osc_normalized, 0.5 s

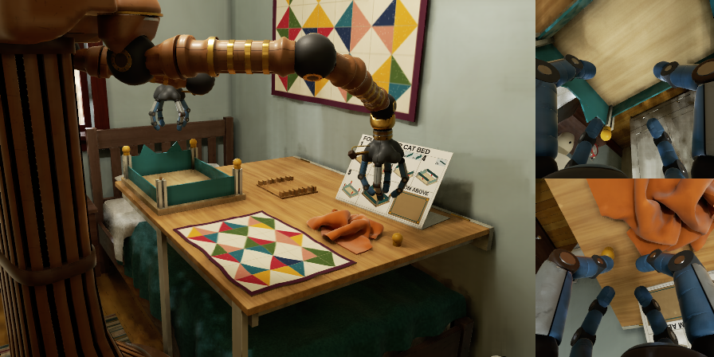R 775 -568 176, 9 -5 -99, 94 33 7, 50, tips 0 -35 179, 34 0 178, 0 35 179, -34 -1 178. L 577 384 288, 0 0 -100, 1 -100 0, 109, tips 0 64 179, 64 0 178, 0 -64 178, -64 0 178. Base. Camera -493 -1335 645, 67 69 -29, 72 -69 2

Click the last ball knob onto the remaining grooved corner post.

[0.075, -0.284, -0.429, -0.004, -0.018, -0.067, 0.49, 0.000, 0.000, 0.000, 0.000, 0.000, 0.000, 0.000, 0.000, 0.000, 0.000, 0.000, 0.000, 0.003, 0.001, -0.002, 0.000, 0.000, 0.000, -0.12, 0.000, 0.000, 0.000, 0.000, 0.000, 0.000, 0.000, 0.000, 0.000, 0.000, 0.000, 0.000, 0.000, 0.000, 0.000]
